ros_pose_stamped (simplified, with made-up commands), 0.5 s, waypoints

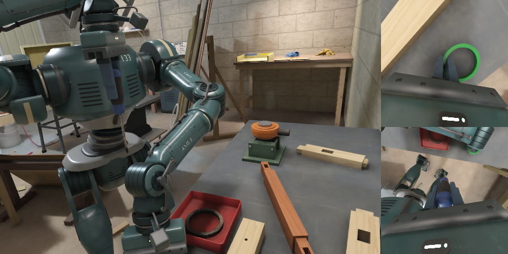R 312 -60 1128, 0 0 -100, 72 -69 0, 28. L 521 -123 791, 27 -15 -95, -54 -84 -2, 8. Base. Camera 837 -253 1227, -76 55 -34, 61 78 -10
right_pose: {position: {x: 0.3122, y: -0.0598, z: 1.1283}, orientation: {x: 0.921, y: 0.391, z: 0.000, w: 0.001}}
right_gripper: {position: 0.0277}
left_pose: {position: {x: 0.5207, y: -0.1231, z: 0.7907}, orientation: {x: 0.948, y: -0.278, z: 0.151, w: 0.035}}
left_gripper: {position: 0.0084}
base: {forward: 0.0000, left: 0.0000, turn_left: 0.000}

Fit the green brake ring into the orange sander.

right_pose: {position: {x: 0.3121, y: -0.0598, z: 1.1286}, orientation: {x: 0.921, y: 0.391, z: 0.001, w: 0.001}}
right_gripper: {position: 0.0002}
left_pose: {position: {x: 0.5208, y: -0.1240, z: 0.9198}, orientation: {x: 0.948, y: -0.277, z: 0.154, w: 0.040}}
left_gripper: {position: 0.0076}
base: {forward: -0.0001, left: 0.0001, turn_left: 0.000}
